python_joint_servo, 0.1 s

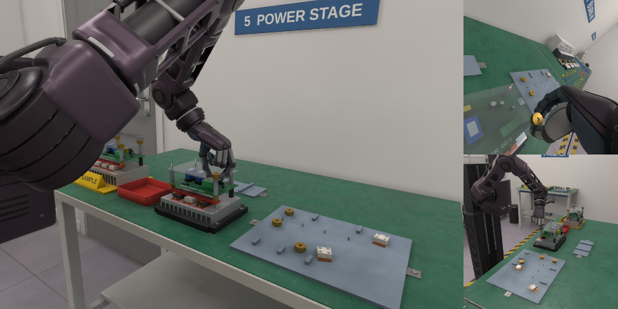R joints 133 9 -135 115 101 -77 151, 443 -89 124, 0 0 -100, 41 -91 0, 18, tips 11 24 104, 19 54 105, 5 55 105, -9 34 55, -18 32 50. Torso joints 565. Base. Camera -59 -476 324, 80 55 -24, 57 -82 2
arm.servo_j([2.315, 0.163, -2.363, 2.003, 1.769, -1.351, 2.637])
arm.gripper.move(0.018)
arm.move_thumb(0.011, 0.024, 0.104)
arm.move_index(0.019, 0.054, 0.105)
arm.move_middle(0.005, 0.055, 0.105)
arm.move_ring(-0.009, 0.034, 0.055)
arm.move_little(-0.018, 0.032, 0.050)
torso.move(0.565)
base.move(0.000, 0.000, 0.000)

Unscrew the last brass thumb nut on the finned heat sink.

arm.servo_j([2.357, 0.239, -2.384, 2.146, 1.535, -1.223, 2.459])
arm.gripper.move(0.000)
arm.move_thumb(0.014, 0.043, 0.098)
arm.move_index(0.018, 0.047, 0.103)
arm.move_middle(0.004, 0.047, 0.102)
arm.move_ring(-0.009, 0.034, 0.053)
arm.move_little(-0.017, 0.032, 0.048)
